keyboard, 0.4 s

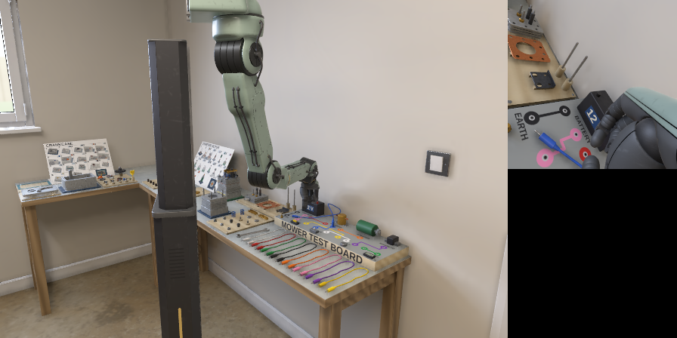R 248 577 1627, 1 100 2, 32 -2 95, 5, tips 22 39 129, 24 73 131, 8 52 89, -14 48 80. Base. Camera 671, 0 23 97, 100 0 0

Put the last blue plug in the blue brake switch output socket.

> a16 f28 w22 i6 e3 j19
